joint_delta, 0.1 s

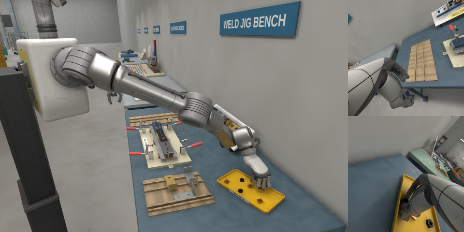R joints 52 46 -89 52 60 -73 137, 639 -573 1, 0 0 -100, -26 -97 0, 4, tips 17 37 122, 18 66 123, 7 47 76, -11 44 68. L joints -9 82 -20 122 35 -45 57, 493 500 186, 0 0 -100, -100 -8 0, 50, tips 13 -18 134, 26 -83 136, 7 -84 136, -11 -44 71. Torso joints 915. Base. Camera -136 -964 649, 58 73 -36, 77 -63 -3

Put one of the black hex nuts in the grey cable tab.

R503512504522499490504497t500507498i501493498m500500498r500500498 L499500501500500500500499t500500500m500499500r500500499 B500500500
